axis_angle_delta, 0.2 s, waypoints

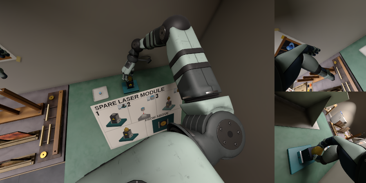R 510 -191 111, -1 1 -100, -35 94 1, 22, tips 13 22 104, 20 58 105, 5 56 105, -8 36 47. L 525 212 425, 0 0 -100, -100 0 0, 81, tips 13 10 103, 18 -89 104, 3 -89 105, -11 -90 102. Base. Head -29 60. Camera 114 -33 685, 43 -24 -87, -48 -88 0

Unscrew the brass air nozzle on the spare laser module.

right position: 0.0 -0.1 0.0; rotation: 0.00 0.01 1.00 5.8; gripper: 0.7; thumb: 0.1 1.9 -0.6; index: -0.1 -0.9 -0.2; middle: 0.0 -0.6 -0.2; ring: 0.0 0.0 0.0
left position: 0.0 0.0 0.0; rotation: -0.98 0.15 -0.10 0.1
base: 0.0 0.0 0.0
